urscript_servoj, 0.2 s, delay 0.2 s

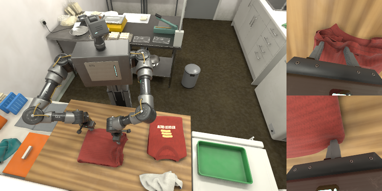R joints 76 24 -123 122 -62 -30 15, 331 -190 21, 0 0 -100, -20 -98 0, 0. L joints 78 5 -115 94 -65 -14 78, 425 53 25, -1 0 -100, 98 -20 -1, 61. Torso joints 900. Base. Camera 864 252 1143, -61 0 -79, 4 100 -3
servoj([1.3349, 0.4203, -2.1470, 2.1251, -1.0788, -0.5218, 0.2599]) # right
rq_move(255) # right
servoj([1.3534, 0.0793, -2.0039, 1.6490, -1.1413, -0.2445, 1.3613]) # left
rq_move(114) # left
set_torso([0.900])
set_base([0.000, 0.000, 0.0000])

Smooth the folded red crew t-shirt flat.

servoj([1.3278, 0.4222, -2.1487, 2.1133, -1.0726, -0.5209, 0.2465]) # right
servoj([1.3630, 0.1428, -2.0211, 1.6800, -1.1199, -0.2488, 1.3231]) # left
set_base([0.000, 0.000, -0.0001])
